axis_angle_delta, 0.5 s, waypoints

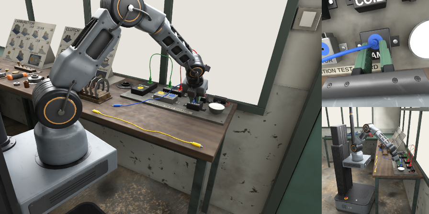R 601 -134 65, 48 12 -87, 23 -97 -1, 18. Base. Camera -188 -544 425, 72 54 -43, 63 -78 7

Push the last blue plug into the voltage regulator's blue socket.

position: -2.0 0.9 6.0; rotation: 0.25 0.86 -0.45 10.7; gripper: 3.5
base: 0.0 0.0 0.0
